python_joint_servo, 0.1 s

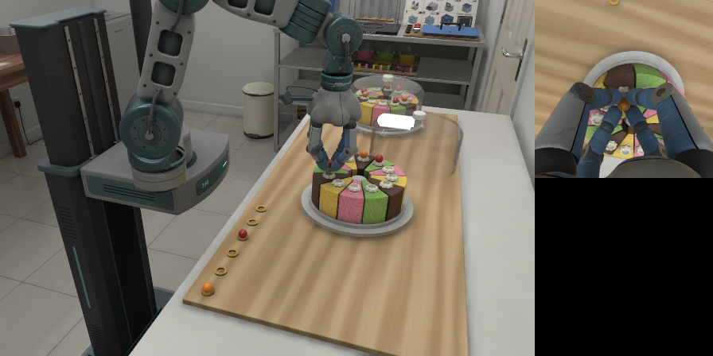R joints 61 -86 10 105 0 65 -34, 463 6 135, 0 0 -100, 52 85 0, 15, tips 0 -18 158, 17 0 158, 0 17 158, -17 0 158. Torso joints 585. Base. Camera 622 -848 574, -29 82 -49, 94 33 0
arm.servo_j([1.057, -1.498, 0.180, 1.839, 0.005, 1.126, -0.587])
arm.gripper.move(0.015)
arm.move_thumb(0.000, -0.018, 0.158)
arm.move_index(0.017, 0.000, 0.158)
arm.move_middle(0.000, 0.017, 0.158)
arm.move_ring(-0.017, 0.000, 0.158)
torso.move(0.585)
base.move(0.000, 0.000, 0.000)

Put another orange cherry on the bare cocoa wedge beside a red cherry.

arm.servo_j([1.121, -1.563, 0.231, 1.820, 0.005, 1.093, -0.586])
arm.gripper.move(0.000)
arm.move_thumb(0.000, -0.016, 0.157)
arm.move_index(0.014, 0.000, 0.156)
arm.move_middle(0.000, 0.012, 0.156)
arm.move_ring(-0.013, 0.000, 0.156)
torso.move(0.584)
